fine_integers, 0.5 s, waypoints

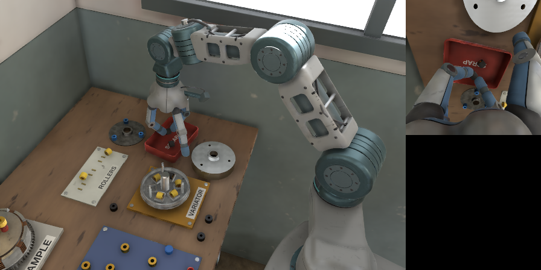R 577 -181 51, -1 0 -100, 51 86 0, 11, tips 0 -13 157, 104 0 152, 0 16 156, -104 0 152. Camera 130 449 764, 34 -64 -69, -86 -52 5
57691,-18089,5084,-8212,-30245,-39,1081,0,-1331,15664,10387,0,15237,0,1650,15621,-10402,0,15231

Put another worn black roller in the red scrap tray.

57696,-18178,2548,-8614,-30217,70,0,0,-1184,15586,10530,0,15176,0,1345,15518,-10535,0,15131
